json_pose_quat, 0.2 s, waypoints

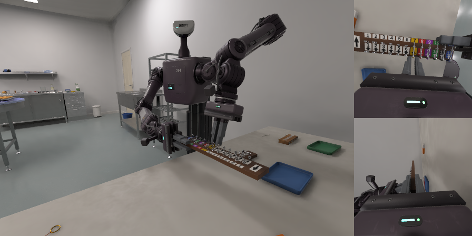R 467 383 83, 17 99 0, -5 1 -100, 12. L 418 467 105, 26 -4 -96, -16 -99 0, 9. Camera 849 722 295, -69 -69 -23, -70 71 -2
{"right": {"position": [0.467, 0.383, 0.083], "rotation": [0.707, -0.701, 0.077, -0.044], "gripper": 0.012}, "left": {"position": [0.418, 0.467, 0.105], "rotation": [0.009, 0.988, -0.077, 0.132], "gripper": 0.009}}

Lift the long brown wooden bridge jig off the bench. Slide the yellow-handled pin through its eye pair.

{"right": {"position": [0.467, 0.382, 0.084], "rotation": [0.709, -0.699, 0.077, -0.044], "gripper": 0.000}, "left": {"position": [0.409, 0.469, 0.118], "rotation": [0.006, 0.989, -0.082, 0.124]}}
